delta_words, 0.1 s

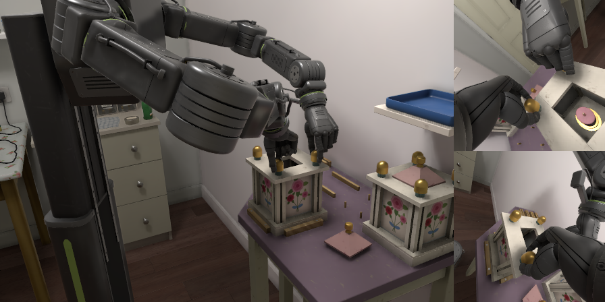R 90 380 834, -1 100 -2, 42 2 91, 11, tips 12 23 104, 13 58 105, 5 36 58, -8 34 52, -18 33 48. L 191 380 878, 0 100 3, -20 -3 98, 13, tips 13 -23 104, 13 -60 105, 5 -36 57, -8 -34 51, -18 -34 46. Base. Camera 555, -2 37 93, 100 6 0

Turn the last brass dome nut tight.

R right 5 up 2 tipaway 1 ccw 34 open 1t501500501i500499500m500500504r500500503l500500502 L left 1 up 1 near 1 tipnear 1 ccw 34 close 3t500498501i500505500m500500505r499500504l500501504 B500500500
